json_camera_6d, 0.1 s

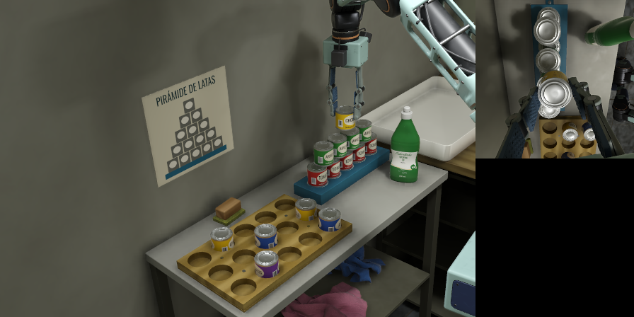R 274 -127 1446, 9 88 46, 85 17 -50, 49. Camera 795, -9 -88 -47
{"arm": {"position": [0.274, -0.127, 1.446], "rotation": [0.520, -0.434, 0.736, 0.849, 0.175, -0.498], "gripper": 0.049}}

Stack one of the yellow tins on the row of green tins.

{"arm": {"position": [0.302, -0.143, 1.480], "rotation": [0.385, -0.461, 0.800, 0.919, 0.111, -0.378], "gripper": 0.039}}
